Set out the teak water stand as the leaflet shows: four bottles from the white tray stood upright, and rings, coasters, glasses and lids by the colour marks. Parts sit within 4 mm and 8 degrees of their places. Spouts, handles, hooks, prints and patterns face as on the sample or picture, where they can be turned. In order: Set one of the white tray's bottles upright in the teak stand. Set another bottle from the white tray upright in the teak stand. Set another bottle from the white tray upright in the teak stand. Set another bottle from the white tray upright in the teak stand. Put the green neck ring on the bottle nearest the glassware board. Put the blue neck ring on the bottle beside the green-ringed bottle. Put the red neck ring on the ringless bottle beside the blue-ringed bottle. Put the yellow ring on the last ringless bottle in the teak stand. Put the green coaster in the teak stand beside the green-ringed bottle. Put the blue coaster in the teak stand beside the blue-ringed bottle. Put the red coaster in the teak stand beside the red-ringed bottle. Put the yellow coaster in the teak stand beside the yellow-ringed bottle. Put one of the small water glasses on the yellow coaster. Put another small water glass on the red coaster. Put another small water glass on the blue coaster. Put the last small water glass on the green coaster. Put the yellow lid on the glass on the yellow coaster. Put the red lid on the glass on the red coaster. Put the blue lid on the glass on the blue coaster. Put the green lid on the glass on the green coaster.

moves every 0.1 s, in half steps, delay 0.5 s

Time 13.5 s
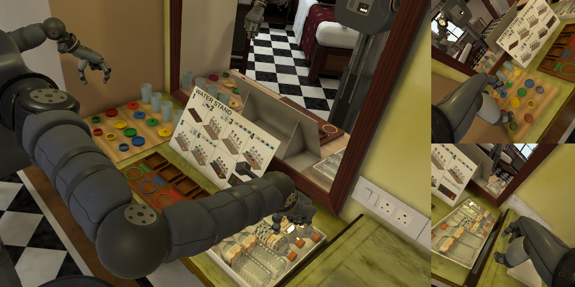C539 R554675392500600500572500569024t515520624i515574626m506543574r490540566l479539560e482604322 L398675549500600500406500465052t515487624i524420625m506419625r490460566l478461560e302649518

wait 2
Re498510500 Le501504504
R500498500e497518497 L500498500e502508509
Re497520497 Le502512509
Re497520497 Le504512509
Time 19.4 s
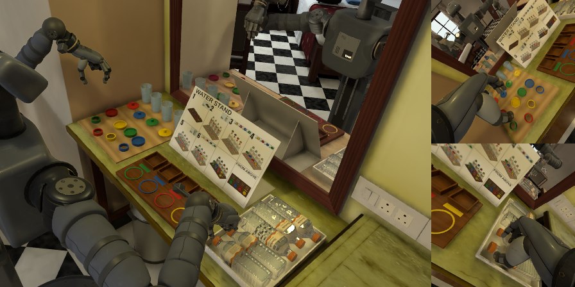C539 R518723424500600500569500572024t515520624i515574626m506543574r490540566l479539560e487662327 L398675549500600500406500465052t515487624i524420625m506419625r490460566l478461560e319683539

R500546498
R500540498
R500528498t500504500i500495500
R500516500t500510500i500494500
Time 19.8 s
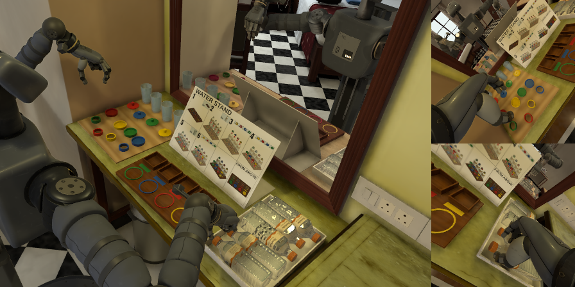C539 R517725424500600500569500573024t515520624i515574626m506543574r490540566l479539560e487662327 L398675549500600500406500465052t515487624i524420625m506419625r490460566l478461560e319683539

R498508500t500504501i500494500
R500504500t500503500i500494499
Ri500498500
R500500500t500506498i501492498m500500499l500500499
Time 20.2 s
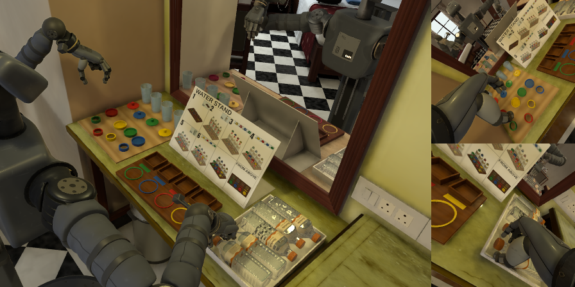C539 R518734423500600500569500573023t515520624i515574626m506543574r490540566l479539560e489663329 L398675549500600500406500465052t515487624i524420625m506419625r490460566l478461560e319683539

Rt501513496i502486496m500500497r500500497l500500497
R500498500t501518495i502481494
R500490500m500500497r500500497
R500476500m500500497r500500497l501500498
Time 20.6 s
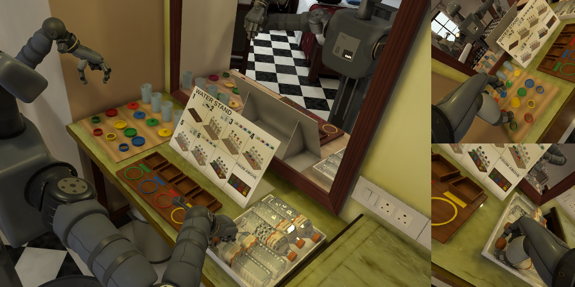C539 R518736423500600500569500573014t515526625i515567625m506543574r490540566l479539560e489663329 L398675549500600500406500465052t515487624i524420625m506419625r490460566l478461560e319683539

R500454500t502517495i503483495m500500497l501501498
R498436500m500500497r500500497l501501498
R500418502m500500497r500500497l500500498
R500408500
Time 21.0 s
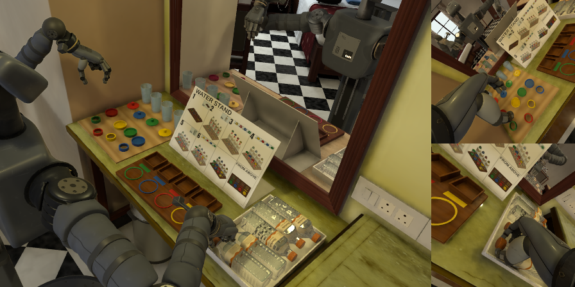C539 R518735423500600500569500573011t515528624i515565625m506543572r490540563l479539557e489663329 L398675549500600500406500465052t515487624i524420625m506419625r490460566l478461560e319683539

R503406497m500500497r500501497l500500498
R511410490
R529424472m500500497l500501498
R548440456e481500483
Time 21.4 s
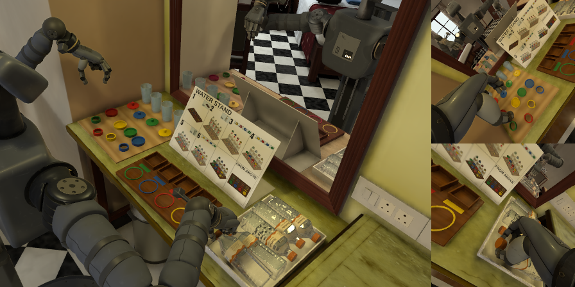C539 R518725423500600500569500572011t515528624i515565625m506544568r490540560l479540555e487662327 L398675549500600500406500465052t515487624i524420625m506419625r490460566l478461560e319683539

R559454444m500501498r499501499l500501499e478504480
R564464440e480504483
R567476436500500500500
R565486438m500501500r500502499l500501500
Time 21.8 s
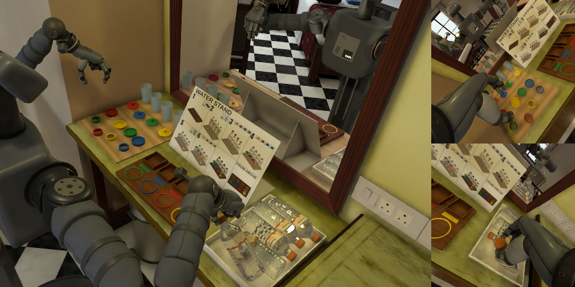C539 R519706422500600500569500573011t515528624i516565625m506544565r490541557l479540552e485661325 L398675549500600500406500465052t515487624i524420625m506419625r490460566l478461560e319683539

R559496443
R553502451
R538506464
R522506477
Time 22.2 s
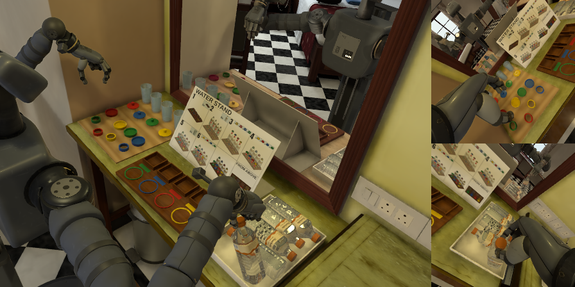C539 R532696410500600500569500573012t515528624i516565625m506545563r490541556l478541551e481661322 L398675549500600500406500465052t515487624i524420625m506419625r490460566l478461560e319683539

R509506490
hold
R500504502
hold
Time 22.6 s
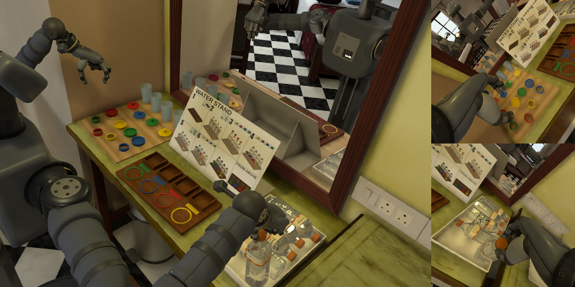C539 R544694398500600501569500573012t515528624i516565625m506545563r490543556l478542551e478661320 L398675549500600500406500465052t515487624i524420625m506419625r490460566l478461560e319683539

hold
hold
R500506502t502514496i502486495
R503506503t502510498i501490497
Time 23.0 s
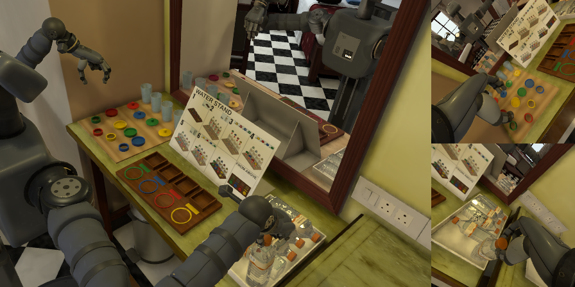C539 R546695396500600500569500573012t515528624i516565625m506545563r490543556l478542551e478661320 L398675549500600500406500465052t515487624i524420625m506419625r490460566l478461560e319683539

Rt502507499i501492498
R500506502t501505499i500494499
Rt501504499i500496499m500499501r500500501l501499501
Rt500503499i500497499m500499503r500499502l501499502
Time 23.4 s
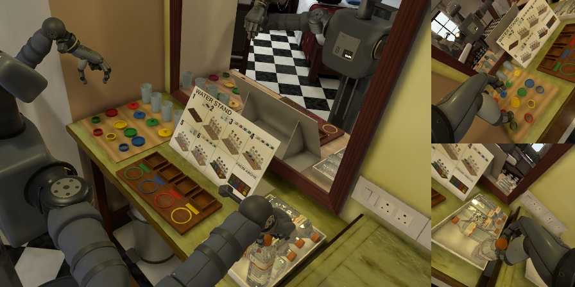C539 R546695396500600500569500573012t515528624i516565625m506545563r490543556l478542551e478661320 L398675549500600500406500465052t515487624i524420625m506419625r490460566l478461560e319683539

Rt501504499i501496499m500499504r500499504l501499503
Rt501510498i502490498r500499503
Rt502517496i503484496m500500501r500500501l501500500
Rt501518495i502483495m500501498r500501498l500500498
